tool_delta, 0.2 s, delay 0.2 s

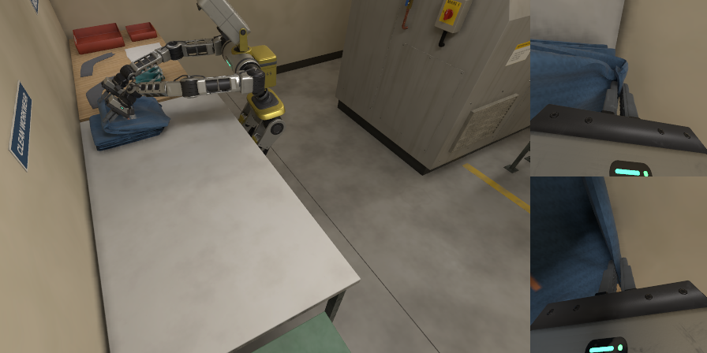R -860 838 1382, -73 57 -37, -51 -82 -26, 8. L -772 839 1208, -73 57 -37, -51 -82 -26, 7. Base. Camera 973, -1 71 70, 100 1 0

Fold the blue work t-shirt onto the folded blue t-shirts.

R500503508495500500499 L500502508495501499498 B500500500
